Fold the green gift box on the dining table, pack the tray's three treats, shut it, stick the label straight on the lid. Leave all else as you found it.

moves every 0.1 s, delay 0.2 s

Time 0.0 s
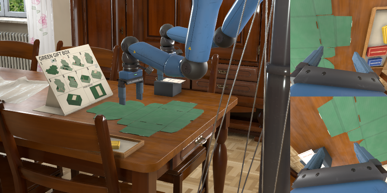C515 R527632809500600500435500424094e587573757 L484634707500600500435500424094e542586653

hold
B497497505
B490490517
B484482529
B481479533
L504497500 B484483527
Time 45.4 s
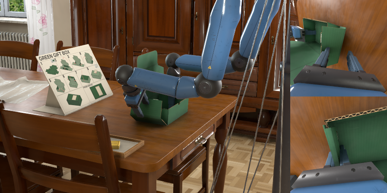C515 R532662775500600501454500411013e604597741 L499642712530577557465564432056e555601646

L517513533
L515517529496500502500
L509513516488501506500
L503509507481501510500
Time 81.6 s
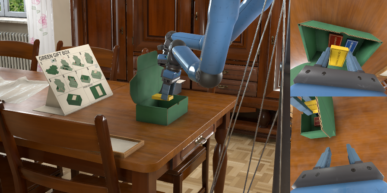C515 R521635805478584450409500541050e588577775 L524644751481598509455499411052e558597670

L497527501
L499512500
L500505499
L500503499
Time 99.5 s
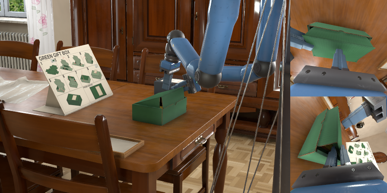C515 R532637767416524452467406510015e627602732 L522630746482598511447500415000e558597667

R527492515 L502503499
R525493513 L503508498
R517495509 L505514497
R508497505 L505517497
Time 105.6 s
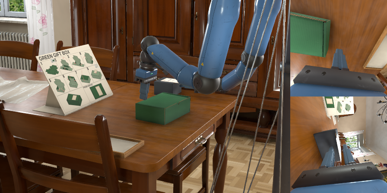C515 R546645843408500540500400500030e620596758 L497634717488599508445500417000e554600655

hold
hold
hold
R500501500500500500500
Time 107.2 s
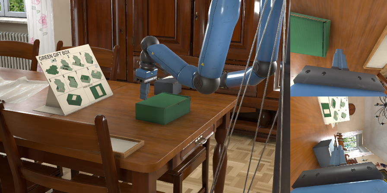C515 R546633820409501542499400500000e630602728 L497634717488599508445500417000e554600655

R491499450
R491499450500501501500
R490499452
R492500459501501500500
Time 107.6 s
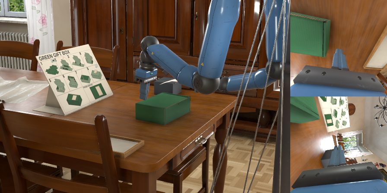C515 R541633798410500544500400500000e640600716 L497634717488599508445500417000e554600655

R494500467
R494501471500501500500
R494500473
R495500473
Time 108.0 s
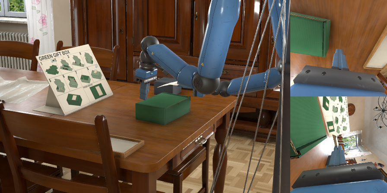C515 R538633782411500546500400500000e650598715 L497634717488599508445500417000e554600655

R495499474
R495499474
R494500472500501501500
R493500469
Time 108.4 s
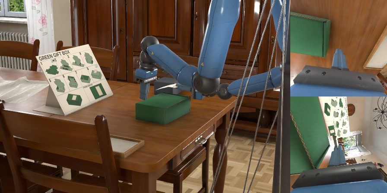C515 R536633770411500546500400500000e655597720 L497634717488599508445500417000e554600655

R493500467500501500500
R494503467500501499500
R494506469500501499500
R496505480
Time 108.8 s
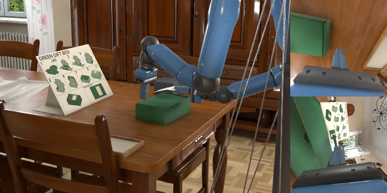C515 R533634756412500547500400500000e656598729 L497634717488599508445500417000e554600655

R498501492
hold
hold
hold
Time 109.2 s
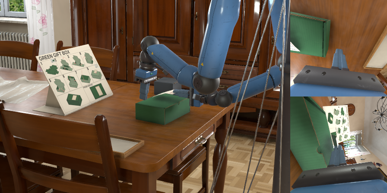C515 R532635751412500548500400500000e654598732 L497634717488599508445500417000e554600655

hold
R500503500499500499500 L507500518
R500505500 L515500536
R500506501499500499500 L519499545
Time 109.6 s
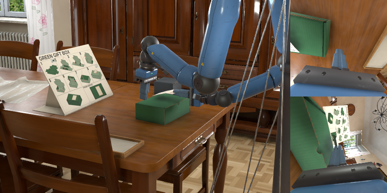C515 R532635751412501548499400500000e654598732 L498634720488599508445500417000e554599657

R500506501499501499500 L520499548500500499500
R499506500499501498500 L520499548
R499505500 L520499548
R500505500499500499500 L520500548
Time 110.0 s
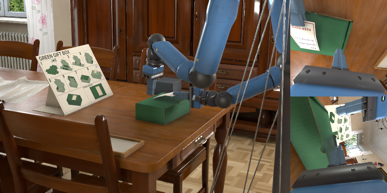C515 R532638751413503549497400502000e653599732 L507634741488599507445499417000e551596669

R500505500499500499500 L519502545500500499500
R500504500 L514515532497500495500
L507527518495500492500
L502523508497500494500
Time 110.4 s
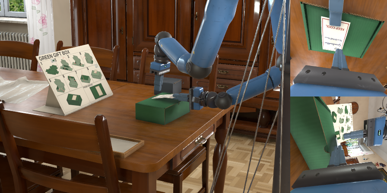C515 R532640751413505549496400503000e652599732 L515636759491600505445499417000e550589683

L500512501
L500506498
R500499499 L500505499
L500505500
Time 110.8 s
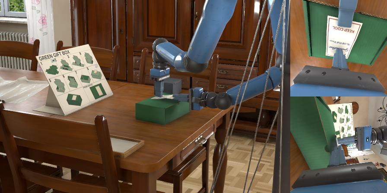C515 R531640751413505549496400503000e652599732 L515644761497600502445500417000e548587686

L500504500
L500505500
hold
hold
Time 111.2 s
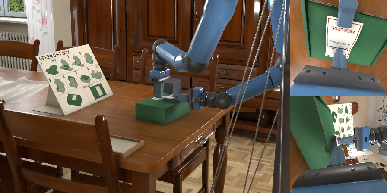C515 R531640751413505549496400503000e652599732 L515644761497600502445500417000e548587686

R501498500500500500512
R501496500
L500503500500500500500
hold
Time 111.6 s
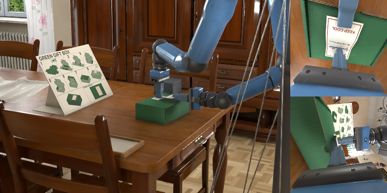C515 R531640751413505549496400503000e652599732 L515644761497600502445500417000e548587686

R502499499
hold
hold
hold
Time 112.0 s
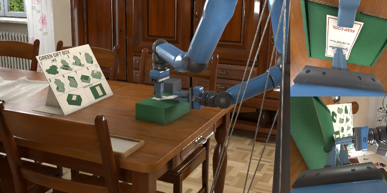C515 R532639751413505549496400503012e652599732 L515644761497600502445500417000e548587687

R505500498
R510500495
R513500493
R515499495
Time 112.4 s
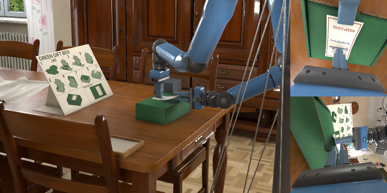C515 R534639750413505549496400503012e654598733 L515644761497600502445500417000e548587687

R519496509 L502498499
R523493524501500501500 L506493496
R525491530502500503500 L516494490
R525490530502500503500 L523499484
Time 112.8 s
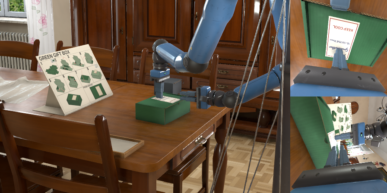C515 R542638754413504549496400502012e662595733 L516643760497600502445500417000e549588685

R520491525 L517502487
R513492521501500501500 L506504495
R508492520 L500505500
R506492521500499501500 L499505501
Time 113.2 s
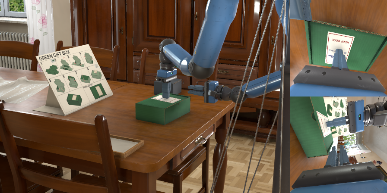C515 R551634765413501549499400500012e668592718 L523643756496600502445500417000e552591680

R504490521 L499504501
R502488521 L500503500
R501487522 L500504500
R499486525
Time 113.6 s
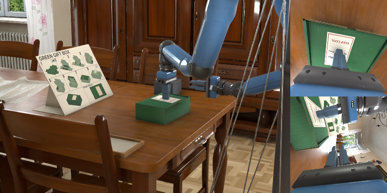C515 R553629774412500548500400500012e663592706 L523644756497600502445500417000e552591680

R497486526
R497490519
R499496507
L501499499
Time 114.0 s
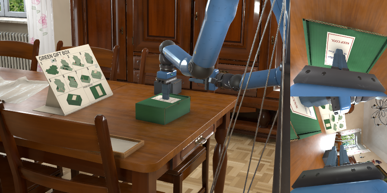C515 R552624784412500548500400500012e655594702 L523644756497600502445500417000e552591680

R500500500 L504493498
L513492492
L523497484
L519504487
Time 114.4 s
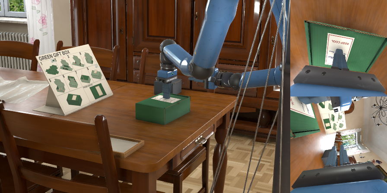C515 R552624784412500548500400500012e654594702 L525643754497600502445500417000e554593678

L508508495
L501507500
L500505500
L500504501
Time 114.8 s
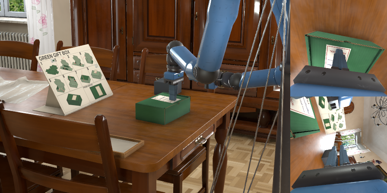C515 R552623784412500548500400500012e654594702 L530645751497600502445500417000e556595674

hold
hold
hold
hold
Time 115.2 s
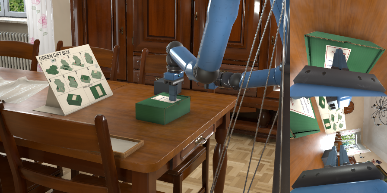C515 R552624784412500548500400500012e654594702 L530645751497600502445500417000e556595674

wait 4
R500500501500500500540 L499486500503500504540
R500500501500500500540 L498468499505500507540
R500500501500500500540 L492462492506500508540
R500500500500500500540 L485467482505500508540
R500499499500500500540 L476478471503500506540
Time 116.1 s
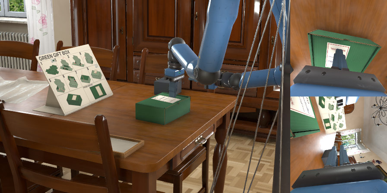C515 R552624784412500548500400500022e654594702 L530636751490599507445500417000e558596671

R500499499500500500536 L469488465502500504540
L467493463502500503540
L467493463501500503538
L468493464501500503500
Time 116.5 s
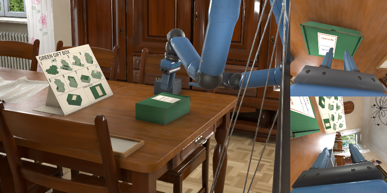C515 R552624784412500548500400500079e654594702 L519627738482598512444500417049e558599661

L469493464501500503500
L471494466501499503500
R500500500 L475495471501499502500
L485497483
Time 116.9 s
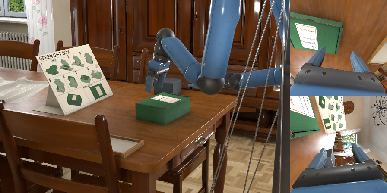C515 R552624784412500548500400500080e654594702 L505624722479597514444500417080e559601653

L494499495500500501500
hold
hold
hold
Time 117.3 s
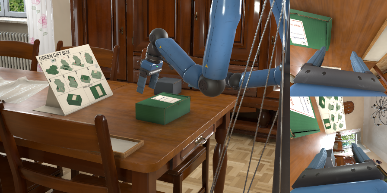C515 R552624784412500548500400500080e654594702 L499624716477596515445500417080e559601651

hold
hold
R500500499
hold
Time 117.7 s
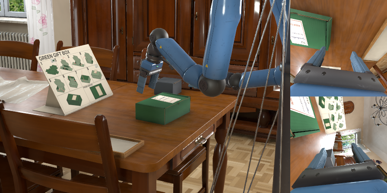C515 R552624784412500548500400500080e654594702 L499623716477596515445500417080e559601651

hold
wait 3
R500499500
hold
hold
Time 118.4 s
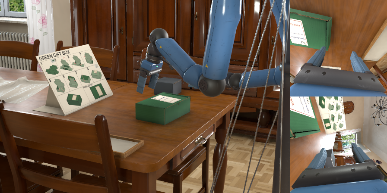C515 R552624784412500548500400500080e654594702 L499624716477596515445500417080e559601651

hold
hold
hold
hold
